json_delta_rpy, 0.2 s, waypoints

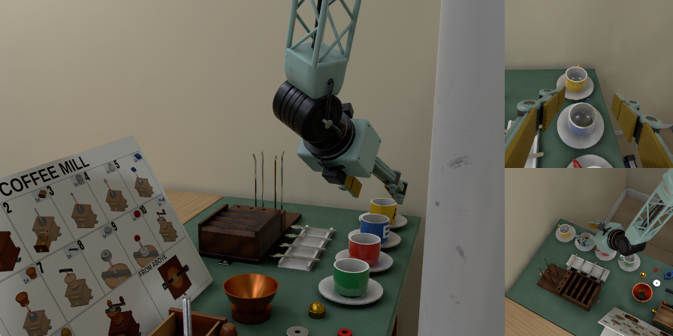R 922 129 121, 68 -43 -60, -52 -86 3, 86. Base. Camera -204 278 454, 96 9 -25, 9 -100 -1

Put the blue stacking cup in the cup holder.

{"arm": {"position": {"x": 7.0, "y": 2.0, "z": -12.0}, "rotation": {"roll": 2.0, "pitch": 0.6, "yaw": -7.5}}}
